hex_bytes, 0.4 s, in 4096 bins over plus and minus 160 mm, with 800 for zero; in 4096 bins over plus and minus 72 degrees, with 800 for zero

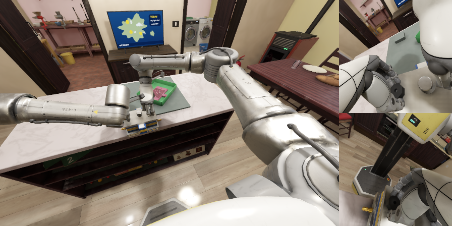R -101 447 451, 0 100 1, 4 1 -100, 30, tips 15 27 134, 25 73 135, 7 73 135, -11 44 71. L -232 449 410, 1 100 1, 63 0 -78, 33, tips 14 -24 134, 25 -72 135, 7 -73 135, -11 -44 71. Base. Head -19 46. Camera 562, 0 72 69, 100 0 0

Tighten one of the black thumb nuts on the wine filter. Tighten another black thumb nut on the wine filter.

7FF8018077FD7FC80CE3B81F9447957F47887DA7F778C7C68008017C88068007FB800800800E5583A60D72D7E39027AD7F38F879C8008017C6800800800800800
